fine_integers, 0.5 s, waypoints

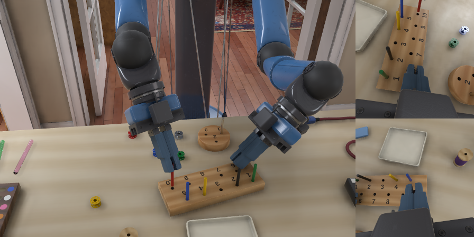R 812 3 81, 54 38 -75, 57 -82 0, 5. L 740 137 38, 31 -65 -70, -90 -43 -1, 4. Camera 1280 58 537, -80 -7 -60, -9 100 0
81183,286,8139,-26338,-8243,-9872,451,74049,13665,3828,21690,-13757,9213,364

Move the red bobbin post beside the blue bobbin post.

81353,381,6834,-26355,-8237,-9824,0,74080,13637,2900,21779,-13732,9003,682
